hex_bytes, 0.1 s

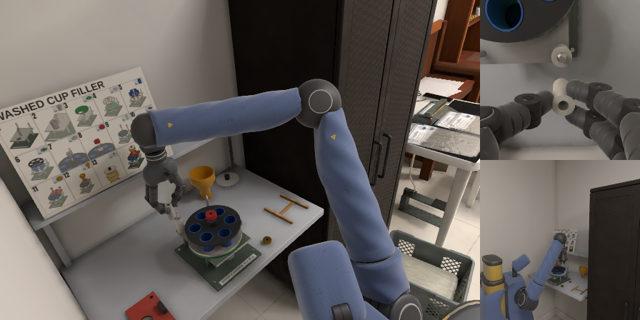R -297 665 806, -1 100 0, -78 0 -62, 11, tips 0 -17 176, 15 15 178, -15 16 178. Base. Camera 838, -5 54 84, 100 10 0

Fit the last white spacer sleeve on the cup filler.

8386FA74C8007F787FFFF8008008008008007F4800800800800800800
